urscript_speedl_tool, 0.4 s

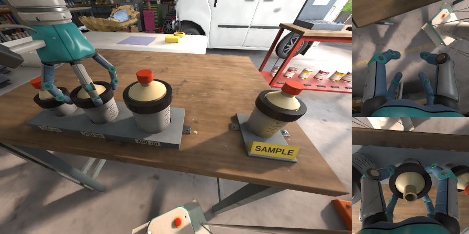R -193 154 229, -1 100 -1, -64 0 77, 76, tips 0 -45 122, 44 0 123, 0 44 123, -45 0 123. L -453 33 38, 0 100 0, 93 0 36, 58, tips 0 35 123, 35 0 123, 0 -36 123, -36 0 123. Base. Head -21 46. Camera 250, 0 72 69, 100 0 0

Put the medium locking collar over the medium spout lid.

speedl(in_tool([0.001, -0.001, 0.018, 0.00, 0.00, 1.11]), a=5) # right
rq_move(132) # right
set_thumb([0.000, -0.003, 0.002]) # right
set_index([0.000, 0.003, 0.000]) # right
set_middle([0.000, 0.000, 0.000]) # right
set_ring([0.000, 0.000, 0.000]) # right
speedl(in_tool([0.000, 0.000, 0.000, 0.00, 0.00, 0.00]), a=5) # left
rq_move(138) # left
set_thumb([0.000, 0.000, 0.000]) # left
set_index([0.000, 0.000, 0.000]) # left
set_middle([0.000, 0.000, 0.000]) # left
set_ring([0.000, 0.000, 0.000]) # left
set_base([0.000, 0.000, 0.000])
set_head([0.00, 0.00])
